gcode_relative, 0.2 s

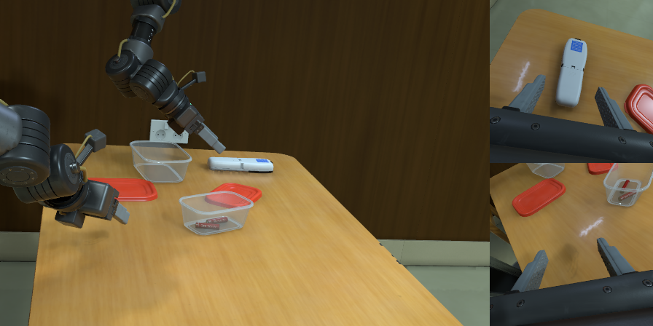R 361 -91 55, 0 84 -54, 100 0 0, 76. L 397 428 63, 67 37 -64, 48 -88 0, 77. Camera 825 -1073 474, -22 94 -28, 96 26 11

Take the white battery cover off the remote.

T2 G91 G1 X1.3 Y-0.6 Z-0.1
